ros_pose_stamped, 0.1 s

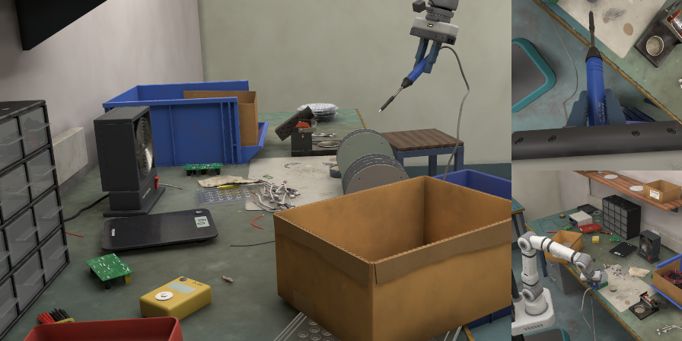R 435 -273 1008, 27 12 -96, 86 -49 18, 22. Camera 250 1390 1201, 36 -89 -27, -93 -36 -5
pose: {position: {x: 0.4352, y: -0.2729, z: 1.0078}, orientation: {x: 0.850, y: 0.507, z: 0.146, w: 0.017}}
gripper: {position: 0.0224}

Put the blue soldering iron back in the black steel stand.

pose: {position: {x: 0.4547, y: -0.3033, z: 1.0067}, orientation: {x: 0.862, y: 0.480, z: 0.154, w: 0.050}}
gripper: {position: 0.0001}
